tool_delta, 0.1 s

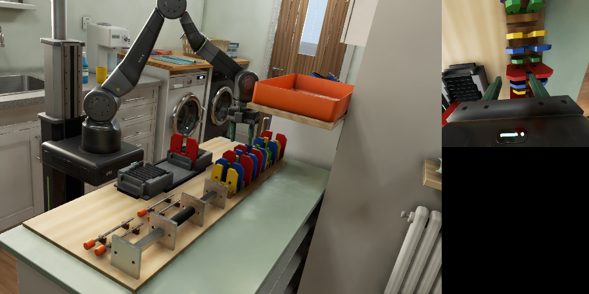R 138 426 1248, 7 100 -4, 87 -8 -49, 60. Base. Camera 573, 5 35 94, 99 -14 0

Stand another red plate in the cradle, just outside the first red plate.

R500501517 B500500500
